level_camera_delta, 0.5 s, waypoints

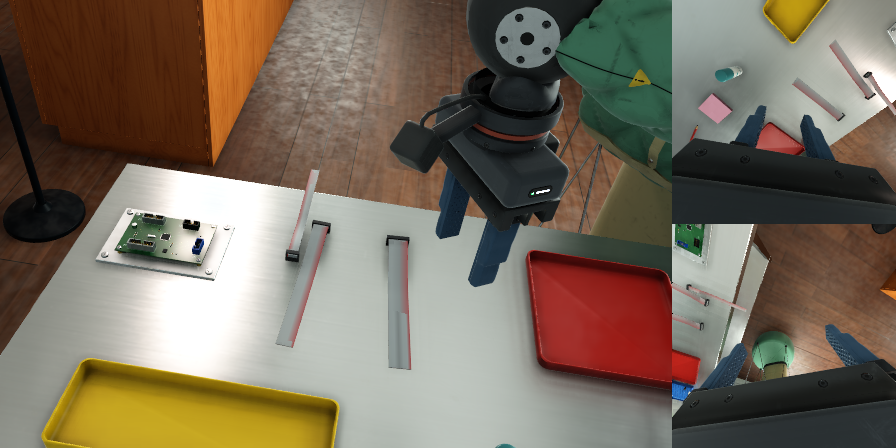R -58 279 885, 0 100 0, -51 0 86, 110. L 142 365 383, 0 100 0, -35 0 94, 49. Camera 578, 6 67 74, 100 -8 0

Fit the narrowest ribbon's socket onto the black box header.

R500500500500500500500 L446523565500571500484
